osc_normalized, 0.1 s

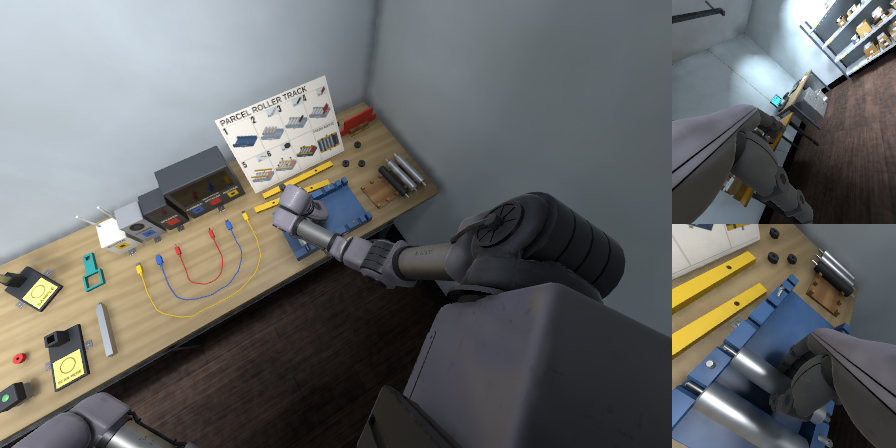R 456 -320 51, 15 31 -94, -45 -82 -34, 26, tips 15 26 124, 22 67 126, 5 67 125, -12 43 56, -28 40 50. L 436 495 297, -26 37 -89, 11 -91 -41, 96, tips 15 12 123, 26 -105 124, 5 -106 125, -16 -106 122, -40 -102 103. Base. Head -60 68. Camera 188 -49 924, 19 -32 -93, -87 -50 0

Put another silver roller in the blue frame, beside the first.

[-0.002, 0.001, -0.009, 0.000, 0.000, 0.000, 0.77, 0.000, 0.000, 0.000, 0.000, 0.000, 0.000, 0.000, 0.000, 0.000, 0.000, 0.000, 0.000, 0.000, 0.000, 0.000, 0.000, 0.000, 0.000, 0.000, 0.000, 0.000, -1.00, 0.000, 0.000, 0.000, 0.000, 0.000, 0.000, 0.000, 0.000, 0.000, 0.000, 0.000, 0.000, 0.000, 0.000, 0.000, 0.000, 0.000, 0.000, 0.000, 0.000]
